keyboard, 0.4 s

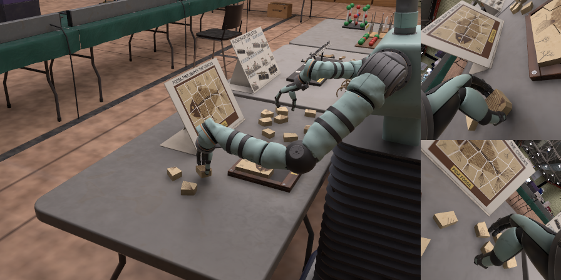R 331 668 1713, 0 100 0, -84 0 54, 53, tips 12 6 105, 18 71 105, 3 72 105. L -5 727 1283, 0 100 0, 29 0 -96, 41, tips 13 -11 105, 17 -65 105, 3 -66 105. Base. Camera 771, 1 44 90, 100 -2 0

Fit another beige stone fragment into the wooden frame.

R> x1 L> d67 r28 w14 e14 x15
